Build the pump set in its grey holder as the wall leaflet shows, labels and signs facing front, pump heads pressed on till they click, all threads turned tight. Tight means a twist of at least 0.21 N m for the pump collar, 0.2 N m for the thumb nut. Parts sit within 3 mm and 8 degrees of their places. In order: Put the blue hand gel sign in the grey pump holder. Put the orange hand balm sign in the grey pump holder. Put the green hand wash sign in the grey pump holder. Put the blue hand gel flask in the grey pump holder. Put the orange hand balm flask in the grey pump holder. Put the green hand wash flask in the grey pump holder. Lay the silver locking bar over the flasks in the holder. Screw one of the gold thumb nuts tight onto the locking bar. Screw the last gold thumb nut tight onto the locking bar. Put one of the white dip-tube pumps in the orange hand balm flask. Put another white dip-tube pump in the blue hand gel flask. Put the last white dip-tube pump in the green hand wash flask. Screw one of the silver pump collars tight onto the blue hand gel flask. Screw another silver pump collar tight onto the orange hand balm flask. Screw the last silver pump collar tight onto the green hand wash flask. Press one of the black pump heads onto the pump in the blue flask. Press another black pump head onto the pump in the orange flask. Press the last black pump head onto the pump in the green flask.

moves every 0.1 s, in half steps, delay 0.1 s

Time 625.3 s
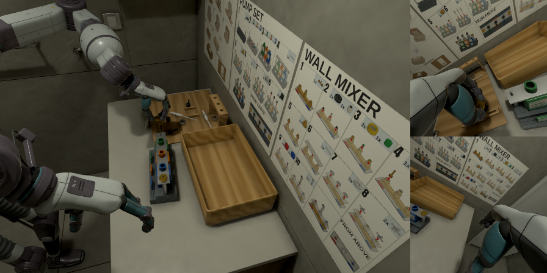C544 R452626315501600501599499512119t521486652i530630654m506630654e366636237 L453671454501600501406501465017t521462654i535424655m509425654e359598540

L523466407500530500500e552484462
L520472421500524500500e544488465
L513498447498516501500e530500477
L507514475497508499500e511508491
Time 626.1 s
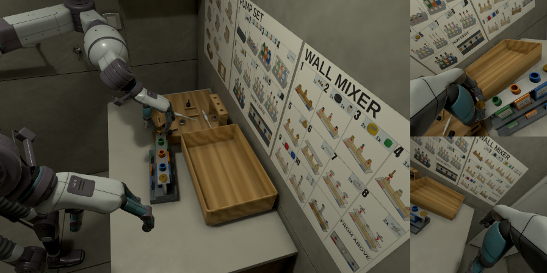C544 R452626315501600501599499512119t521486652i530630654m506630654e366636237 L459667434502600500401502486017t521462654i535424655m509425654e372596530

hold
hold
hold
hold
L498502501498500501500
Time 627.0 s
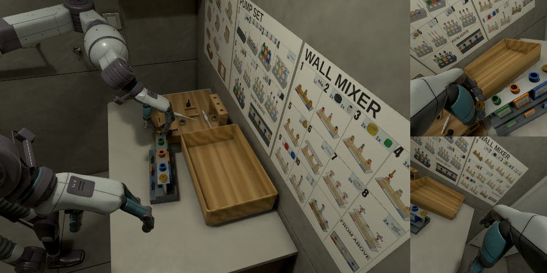C544 R452626315501600501599499512119t521486652i530630654m506630654e366636237 L458668434499600498401499486017t521462654i535424655m509425654e372597531

L500510500
L500508500
L500508500
L498510501i498510497m500504499
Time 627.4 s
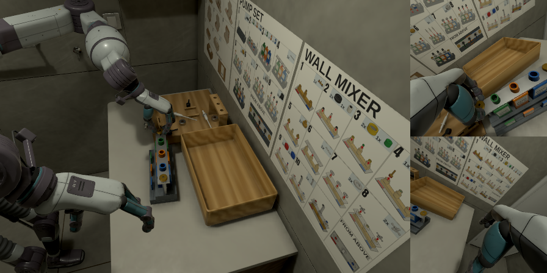C544 R452626315501600501599499512119t521486652i530630654m506630654e366636237 L458669434498600496401497486017t521462654i535424655m509425654e371598531

L498512501
L500510500
hold
L500500500
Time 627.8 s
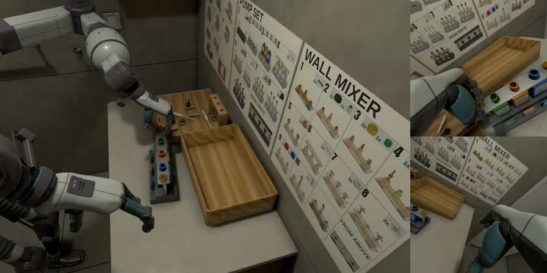C544 R452626315501600501599499512119t521486652i530630654m506630654e366636237 L458671434498600496401497486017t521462654i535424655m509425654e372599531

hold
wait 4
L498500501504500499500
L497500499507500497500
L499500498507500497500
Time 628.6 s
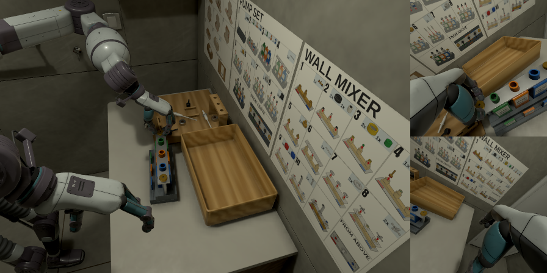C544 R452626315501600501599499512119t521486652i530630654m506630654e366636237 L458671434499600498401498486017t521462654i535424655m509425655e372599531

hold
hold
L498500501500536500500
L500500500499570498500e458492534
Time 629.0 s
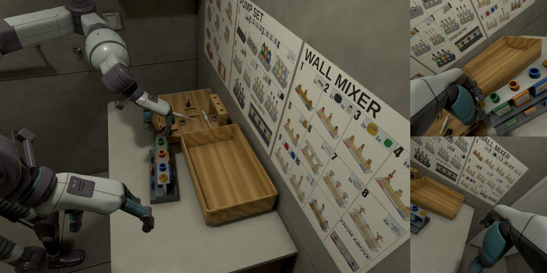C544 R452626315501600501599499512119t521486652i530630654m506630654e366636237 L458671434500600500401500485017t521462654i535424655m509425655e373598530

L500498500497584499500e458482534
L499498498497580499500t501487496i498509497e470472523
L499500498497540499500t500494499i499505499m500502499e485494510
L499500498498478501500t500501500i500501500m500501500
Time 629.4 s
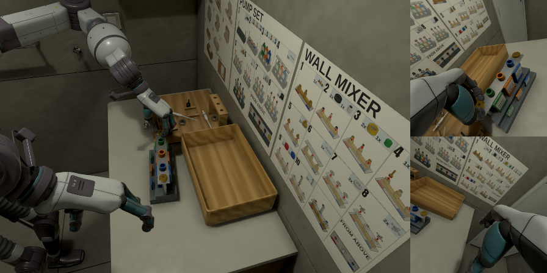C544 R452626315501600501599499512119t521486652i530630654m506630654e366636237 L458671434500600502409499541017t521462654i535424655m509425655e365595536

L499502498499434503500i500499500m500499500
L499502496501414502500t501501500
L499502498503402501500t501501500i500499500m500500499e559510453
L499502498503394501500t501502500i500498500m500500499
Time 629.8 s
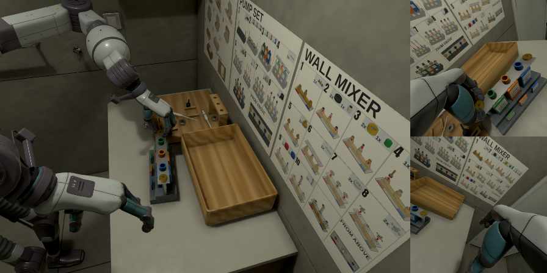C544 R452626315501600501599499512119t521486652i530630654m506630654e366636237 L458671433499600500400499497021t521463654i535423655m509421655e372598530

L501500497504388500500t500505500i500494500m500497499e584510419
L501500497504384500500t500493500i498504499m500501500
L502498495505384502500i499504499m500501500e585506401
L500500496505432502500t500492499i499503499m500501500
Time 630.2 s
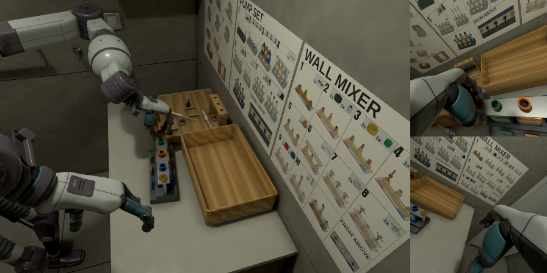C544 R452626315501600501599499512119t521486652i530630654m506630654e366636237 L458671433500600497432498426022t521463654i534422655m509421655e388602515

L501498497506520500500i499503499m500501499e499476503
L499498503504586499500t502493498i499505499m500505498
L496496506499612498500t502489496i499507498m500507497e424474584
L496498506497614499500
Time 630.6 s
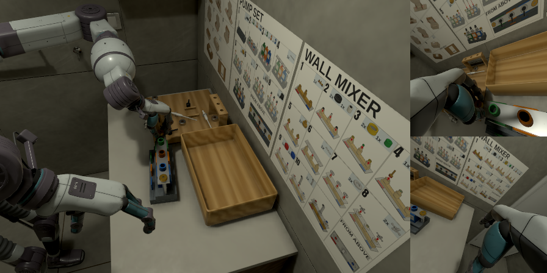C544 R452626314501600501599499512119t521486652i530630654m506630654e366636237 L458672433499600501420500440018t522461654i534423655m509421655e382598521

L499496503497612499500e417486579
L501496502497602497500t498489497
L501494502495590498500e441490547
L501494504495580498500
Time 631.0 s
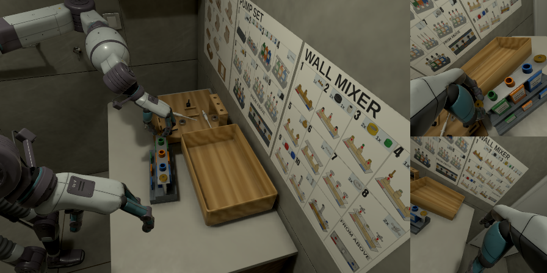C544 R452626315501600501599499512119t521486652i530630654m506630654e366636237 L458672433499600502401499512017t522460653i534424654m509422654e368595534

L503494503495558498500t500493498i499504499m500504499
L503496501496502500500t500498500i500501500m500501500
L503496501498448501500t500501500i500499500m500499500
L502496499500420500500
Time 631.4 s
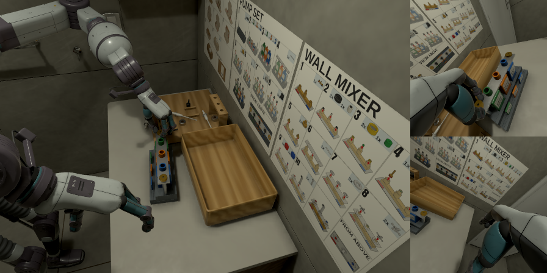C544 R452626315501600501599499512119t521486652i530630654m506630654e366636237 L458672434499600501406499533019t522461654i534423655m509421655e367596535

L502498499502406499500t500501499i500499499m500499499
L501500497503398501500i500499500e569512442
L501502497503390501500t501503500i500497500m500496500
L501502497505386502500t500498500i499499500m500501500e587512411
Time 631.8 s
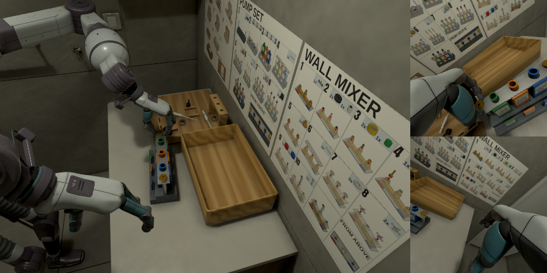C544 R452626315501600501599499512119t521486652i530630654m506630654e366636237 L458671434499600499403499476022t522463653i535421654m509420654e374598529

L503502497505384502500t500496500i499500500m500504501e586514403
L502498495505404502500t499495500i499500500m500504500e573486413
L499500496505482502500t500501500m500504500e524468473
L500498500504564500500t500498499i500501500m500502499
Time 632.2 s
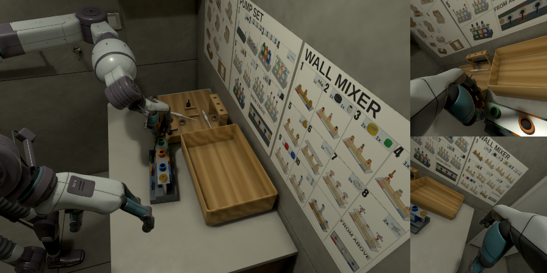C544 R452626314501600501599499512119t521486652i530630654m506630654e366636237 L458672433500600498449498414021t521462653i533420654m509420655e390598512

L498498505502608499500t501494498i500503499m500505498
L495498504499616498500t501488497i500505499m500505498
L497496503497612497500m500505498e413496585
L501498502495606498500i499504499
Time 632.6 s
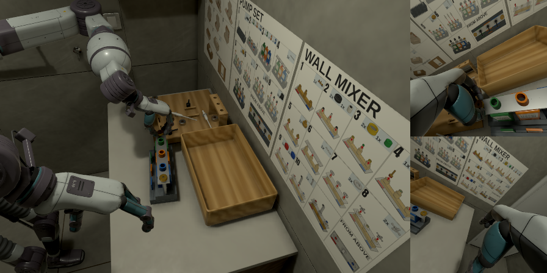C544 R452626315501600501599499512119t521486652i530630654m506630654e366636237 L458672433499600502408500460019t523461653i534421654m509422654e380596524

L503496501495596498500t499491498i499505499m499506498e434492555
L501496502496584500500t499490497
L503496501496572500500t499492498i500503499m500504499
L502496499496526500500t500497499i500502499m500502499
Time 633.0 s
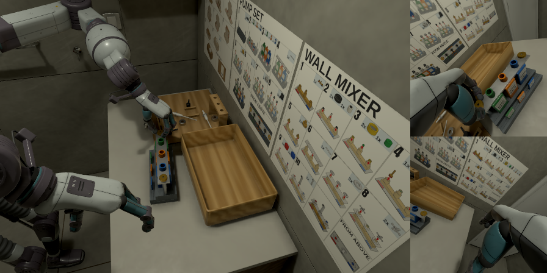C544 R452626315501600501599499512119t521486652i530630654m506630654e366636237 L458672434499600502404499527018t523460653i533422654m508422654e367595534

L502496499496468500500t500501500i500499500m501500500
L501498497498430501500m500499500
L501500497500410500500i500499500m500499500
L501502497503400501500t501500500i500498500m500499500
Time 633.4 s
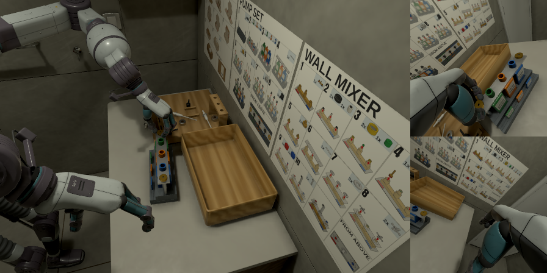C544 R452626315501600501599499512119t521486652i530630654m506630654e366636237 L458671434499600500401499511021t522462653i534421654m509421655e370597533

L501502497503392501500t501502500i500497500m500498500e577510430
L501502497505388502500t499501500i500499500m500501500
L503500497505384502500i500504500m500505500e589514404
L500502496506386504500t499500500i500504500e583502402
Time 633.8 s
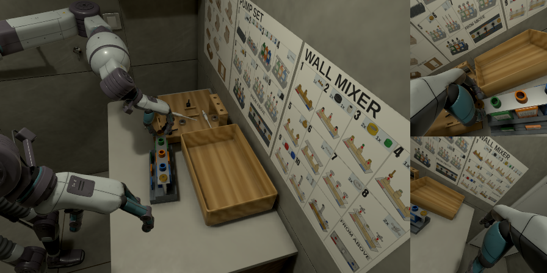C544 R452626315501600501599499512119t521486652i530630654m506630654e366636237 L458672434500600498421499439024t522464653i534419654m509420655e385601518

L500498496505448502500i500504500m500506500e545474445
L499500498504538500500m500501499
L496498501502596499500t500496499m500504498
L494498502499614498500t501491498i499502499m500506497
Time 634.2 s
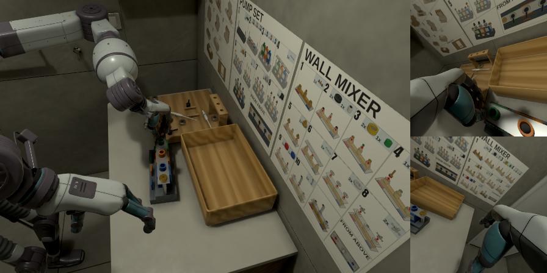C544 R453626314501600501599499512119t521486652i530630654m506630654e366636237 L459672433500600500437499422021t521464653i534423654m509422656e388597514

L498498501497614499500t501488497i499504498m500507497e416492586
L500498500497610499500i499506498
L502496499495602498500e430490561
L500496500495588498500
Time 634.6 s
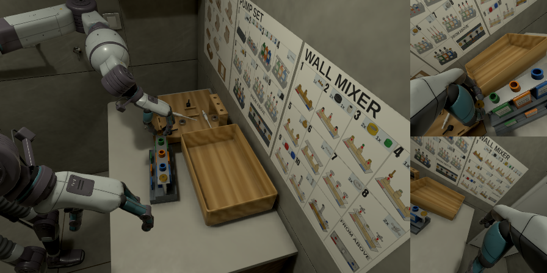C544 R452626315501600501599499512119t521486652i530630654m506630654e366636237 L458672434499600502400499498018t522461653i534423654m509423654e370595532

L500496500495578498500t500490498
L499496498496548500500t500495499i499503499m500503499
L499496498496490500500t500499500i500501500m500501500
L499498498498442501500t500501500i500499500m500499500
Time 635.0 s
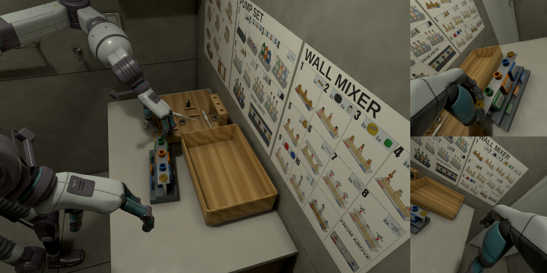C544 R452626315501600501599499512119t521486652i530630654m506630654e366636237 L458672434500600501409499540018t522462653i534423654m509423655e366595536

L499500496500418500500
L499500496503404501500t501501499m500500499
L501502497503394501500t501501500i500499500m500500499e573510436
L501502497503388501500t500503500i500497500m500499499
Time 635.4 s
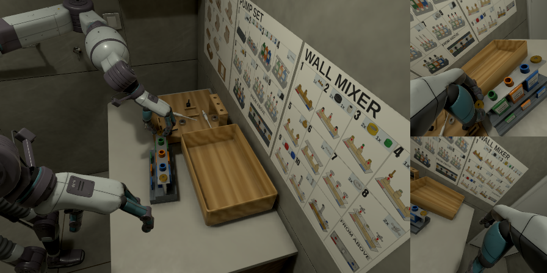C544 R452626315501600501599499512119t521486652i530630654m506630654e366636237 L458671433499600499402499482022t522463653i534421654m509421655e375598528

L501500497505386502500t499498501i500499501m500501500e586514409
L501500497505384502500t499496500i500499500e585512401
L501498497507400501500m499500500e572488411
L501500497507442501500t500499500i500502500m500501500
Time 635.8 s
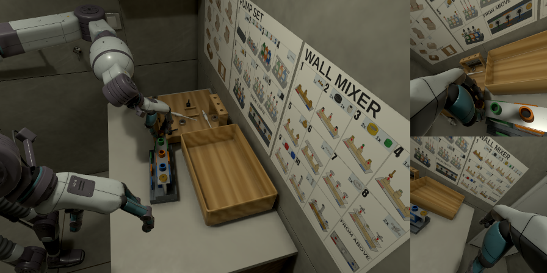C544 R452626315501600501599499512119t521486652i530630654m506630654e366636237 L458672433500600498437498423022t521463653i534419655m509421655e387600516

L502498499505480502500t501496499i499503500m500503499
Lt501492498i499505499m500505498
Lt502488497i499506498m500507497
L498500501t501492498i500504499m500505498
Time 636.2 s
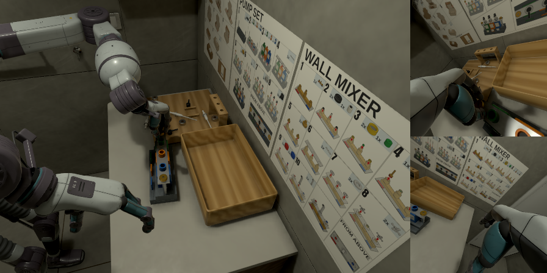C544 R452626315501600501599499512119t521486652i530630654m506630654e366636237 L458672433500600500458500409019t521461653i533421655m509422654e393599508

L500500500500502500500t501491498
L498500501500536500500t500493498e481482527
L499498503499580498500
L498498505497608499500t500492498e430472584
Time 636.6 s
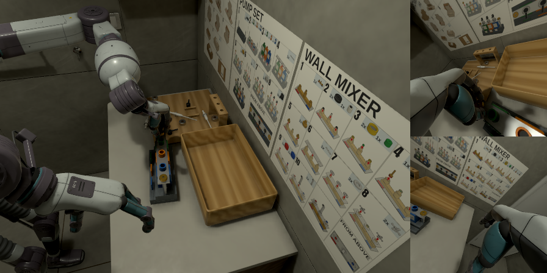C544 R452626314501600501599499512119t521486652i530630654m506630654e366636237 L458672433499600500444500417018t521461653i534422655m509422654e389596514

L498498505497616499500t501490498i499504499
L500498504497614497500t500488497m499505499e414488586
L499498503495608498500
L501496504495598498500i499505499e431492558
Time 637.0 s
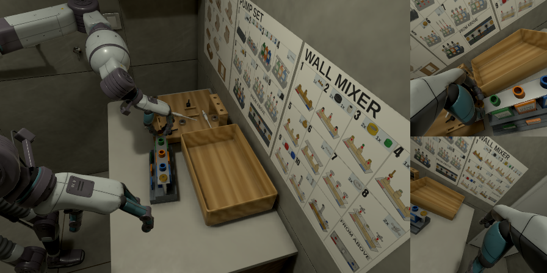C544 R452626315501600501599499512119t521486652i530630654m506630654e366636237 L458672434499600502402499483018t522461653i534422655m509422654e373593530

L501496504495586498500t499489497m500505498e447478541
L503496501495578498500
L503498501496542500500t500495499i500503499m500502499e479502517
L503498501496482500500t501500500i500500499m499500500e496538506
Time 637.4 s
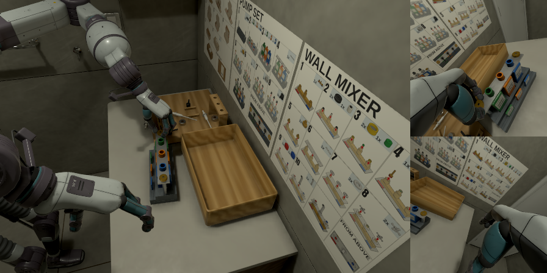C544 R452626315501600501599499512119t521486652i530630654m506630654e366636237 L458672434500600502409499541018t521460653i534422655m509422655e366591535

L501498502498436501500t501500500i500499500m500499500
L500500500500412500500t500501500i500499500m500499500
L500500496503402501500i500499500m500499500
L500502496503392501500t500501500i500499500m500498500e576512433
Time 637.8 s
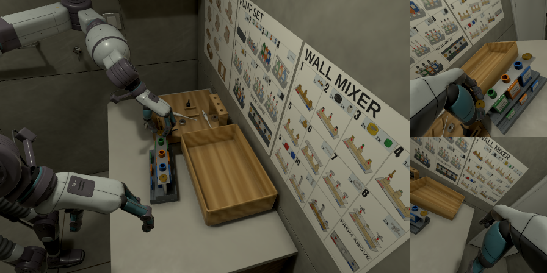C544 R452626315501600501599499512119t521486652i530630654m506630654e366636237 L458671434499600500400499506021t522462653i534420655m508421655e369596533

L503502497504388500500t500504500i499496500m500496500
L503500497505384502500t500499500i499501500m501504500e587514407
L502500495505384502500t500499500i500501500e585506401
Lt500498500i500501500e554478435
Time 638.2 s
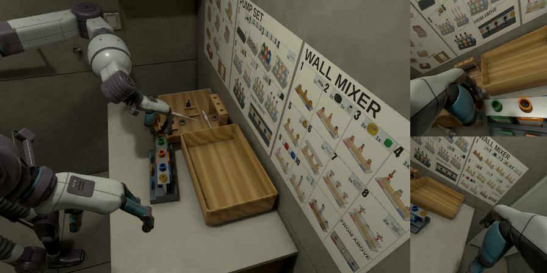C544 R452626315501600501599499512119t521486652i530630654m506630654e366636237 L458672434500600498432498426024t521464654i533418655m509421655e388600515

L499500498504520500500
L498498501502588499500t501494498i500503499m500503498
L495498504500614500500t501490498i499505499m500506498
L497498503499614498500t501488497i499506499m500506497e418492585
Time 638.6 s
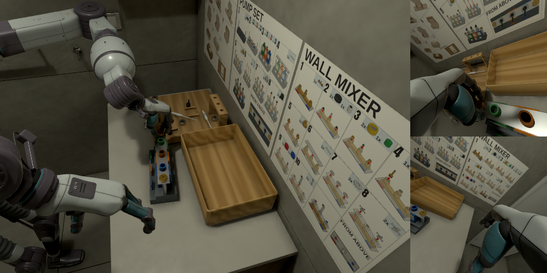C544 R453626314501600501599499512119t521486652i530630654m506630654e366636237 L458672433499600500426499433021t521463653i534419655m509423655e386596518

L501498502497610497500t500489497i499505499m499507497
L501496502495602498500t498489497e425490565
L501496502495590498500
L501496502495580498500
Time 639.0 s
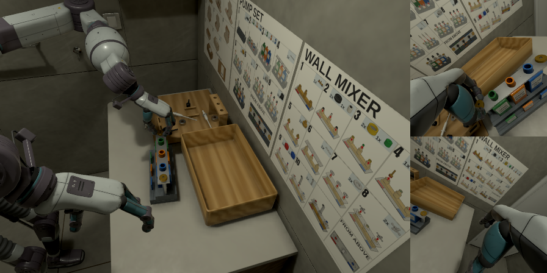C544 R452626315501600501599499512119t521486652i530630654m506630654e366636237 L458672434499600502401499512018t523461653i533421654m508424655e368594534

L501496502496558500500t499493498i500503499m500504498
L502496499496502501500t500498500i500501500m500501500
L502498499498450501500t501501500i500499500m500499500
L499498498500420500500
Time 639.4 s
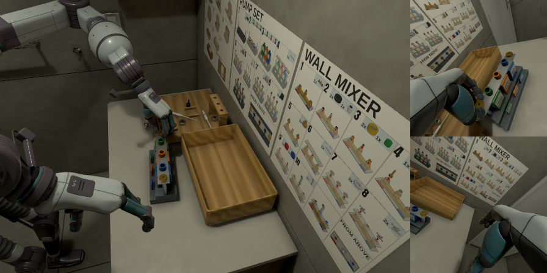C544 R452626315501600501599499512119t521486652i530630654m506630654e366636237 L458672434499600501406499533019t522461653i534421655m508423655e367595535

L499500498500406500500t501501500i500499500
L501502497503396501500i500499500m500499500e570510439
L501504497503390501500t500504500i500497500m500496500
L502500495505386502500t499498500i500501500m501502500e587510411
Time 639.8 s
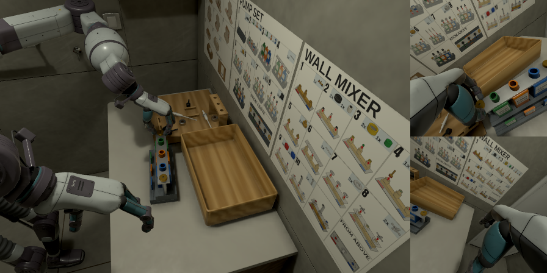C544 R452626315501600501599499512119t521486652i530630654m506630654e366636237 L458671434499600499406499467022t523463653i534419655m508422655e378598525

L502502495505384502500t499499500i500501500m501505500e586514403
L502498495507404501500t499499500i500501500e573486413
L499500498505484502500t500498500i500501500m500501500e522468474
L500498500503564501500t501493498i500503499m500503498
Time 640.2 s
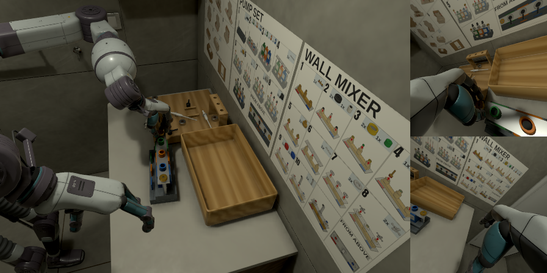C544 R452626315501600501599499512119t521486652i530630654m506630654e366636237 L458672434500600498446499416022t521463654i534419655m509423656e389599513

L497498503500606500500t501489497i499505499m500506497
L495498504499614498500t500487497i499506499m500507497
L499498503497612497500e415496584
L501498502495608498500m499507497
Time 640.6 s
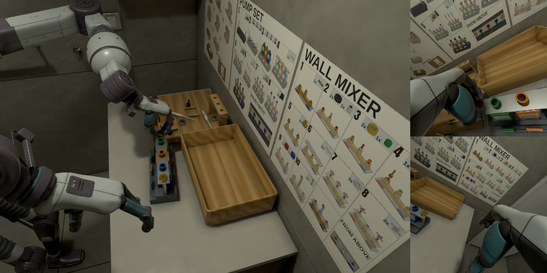C544 R452626315501600501599499512119t521486652i530630654m506630654e366636237 L458672434499600502405500469018t523460653i533422655m509423655e376595528

L501496502495596498500t498490497e434492555
L501496502495584498500
L501496502496572500500t498491498i500504499m500505498
L501498502496524500500t499496499i500502499m500502499
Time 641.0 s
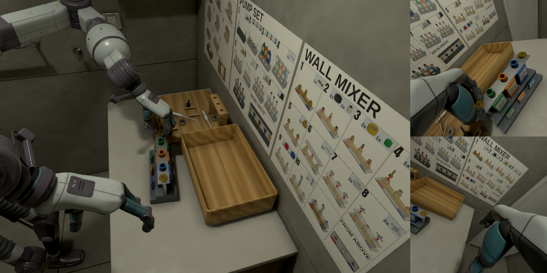C544 R452626315501600501599499512119t521486652i530630654m506630654e366636237 L458672434500600502406499534018t523460653i533422655m509423655e366594535

L500498500498466501500t501500500i499500500m501500500
L500498500498430501500t500501500i500499500m500499500
L502500499500412500500i500499500
L501500497503400501500t500501500i500499500m499500500
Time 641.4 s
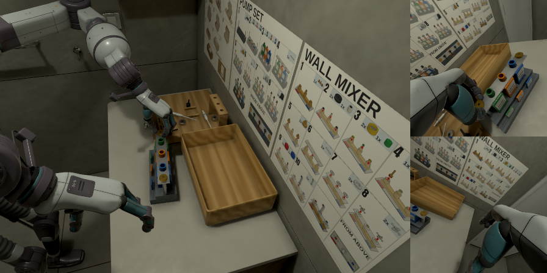C544 R452626315501600501599499512119t521486652i530630654m506630654e366636237 L458672434499600500402499518021t523462654i533421655m509421655e367595534

L501502497503392501500t501502500i499498500m500498500e579510429
L500502496505388502500t499499500i500501500m500502500
L501502497505384502500m500506500e587514407
L502500495505386502500i501501500m500507500e583500402
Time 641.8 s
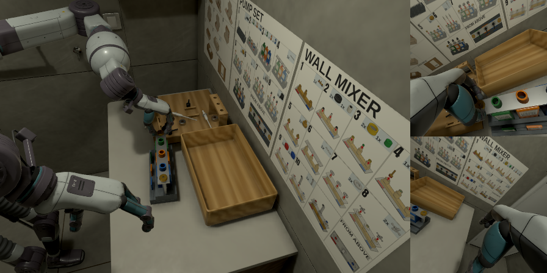C544 R452626315501600501599499512119t521486652i530630654m506630654e366636237 L458671434500600498421499439023t522464654i533420655m509421655e385600518

L501500497505448502500m500507499e543472446
L501498497504538500500t501494498i500502499m500502498
L498498501502596499500t502490498i499505499m500505497
L496500501500614500500t502485496i499506498m500507496
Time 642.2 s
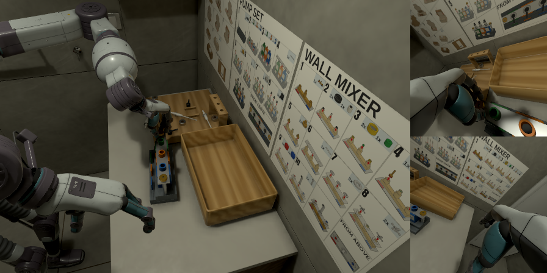C544 R453626314501600501599499512119t521486652i530630654m506630654e366636237 L459672434500600500437500422021t521464654i534421655m509424656e388596514

L499498503497614499500e416494586
L500498500496610500500i499506499
L500496500495600498500t499489497i499506499e430492561
L500496500495586498500
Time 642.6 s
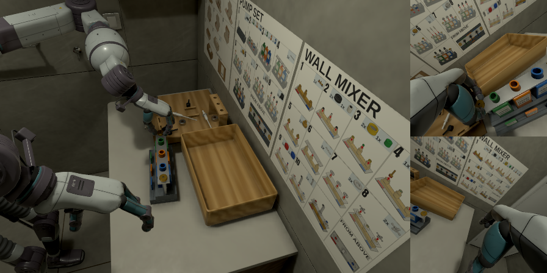C544 R452626315501600501599499512119t521486652i530630654m506630654e366636237 L458672434499600502400499499017t523461653i534422655m509424655e370594532

L500496500495578498500
L500496500496548500500t500494498i499503499m500504498
L499496498496490501500t500499500i500501500m500501500
L499498498498442501500t500501500i500499500m500499500
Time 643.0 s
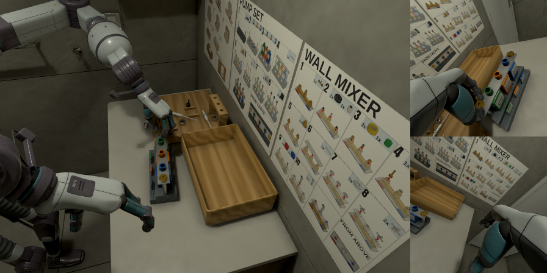C544 R452626315501600501599499512119t521486652i530630654m506630654e366636237 L458672434500600502409500541018t522461653i534422655m509424655e365594536

L499498496500416500500
L499500498501404502500t501501500i500499500m500500499
L501500497503394501500i500499500m500500499e572510437
L501502497503388501500t501504500i500495500m500496499
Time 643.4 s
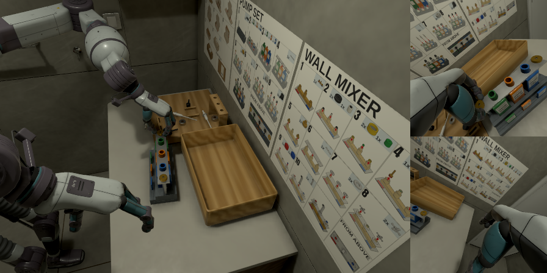C544 R452626315501600501599499512119t521486652i530630654m506630654e366636237 L458671434499600499400499491021t522462653i534420655m509422656e372597531

L500502496505384502500t499496500i499501500m500501500e588512408
L501504497506384504500t499494500m500501500e588512402
L502500495505400502500i500502500m500501500e574488410
L501498497505442502500t501497499i500502499m500501499
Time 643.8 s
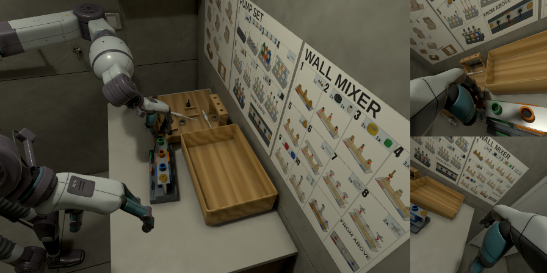C544 R452626315501600501599499512119t521486652i530630654m506630654e366636237 L458672434500600498437498423021t521462654i533420655m509422655e387599515

Lt502494498i500504499m500504499
Lt502490496i499505498m500507497
Lt501490497
L501498502502498499500t500492498i499503499m499505498
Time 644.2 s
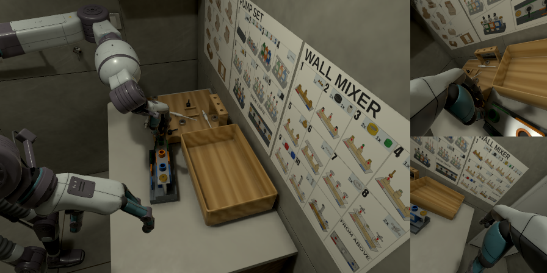C544 R452626315501600501599499512119t521486652i530630654m506630654e366636237 L458672433499600499458499409019t521461653i534422654m509422655e392598509

L500498500502502499500t500490497i500504499
L501498502500536500500t500489497e480482525
L499498503498580501500t501492498i500503500m500504499
L497498503497608499500e430474584
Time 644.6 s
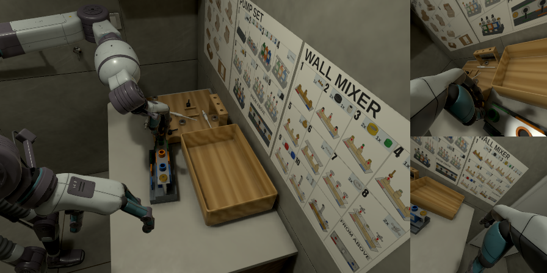C544 R452626314501600501599499512119t521486652i530630654m506630654e366636237 L458672433499600500444500417018t521461653i534422654m508423654e389595514

L497500503497616497500t501491497i499503499m500504498
L499498503497612497500t500489497m500505498e415488588
L499498503495608498500i499505498
L501496502495598498500i499505499e430490561
